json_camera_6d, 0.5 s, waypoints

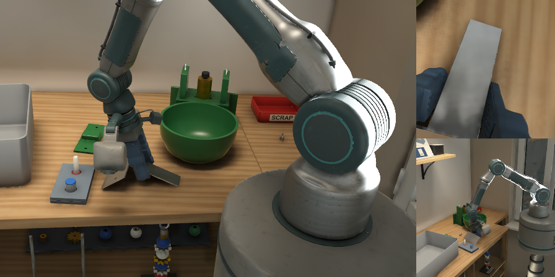R -158 84 1246, 23 85 47, -7 50 -86, 43. Base. Camera 741, 9 -86 -50
{"arm": {"position": [-0.158, 0.084, 1.246], "rotation": [0.970, -0.169, -0.173, -0.067, 0.499, -0.864], "gripper": 0.043}, "base": [0.000, 0.000, 0.000]}

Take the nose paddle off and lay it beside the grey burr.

{"arm": {"position": [-0.158, 0.087, 1.247], "rotation": [0.972, -0.164, -0.170, -0.067, 0.500, -0.863], "gripper": 0.058}, "base": [0.000, 0.000, 0.000]}
